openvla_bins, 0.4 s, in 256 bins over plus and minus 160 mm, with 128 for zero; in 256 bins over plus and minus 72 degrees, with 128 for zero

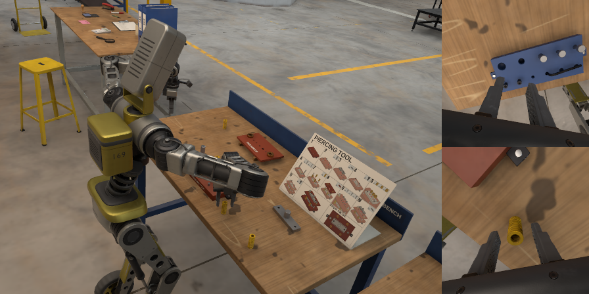R 17 227 1533, -10 85 51, 99 6 10, 46. L -247 -190 1900, -10 85 51, 7 52 -85, 33. Base. Camera 1032, 10 -85 -51

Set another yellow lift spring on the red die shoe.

128 128 129 128 128 128 20 128 128 128 128 128 128 76 128 128 128
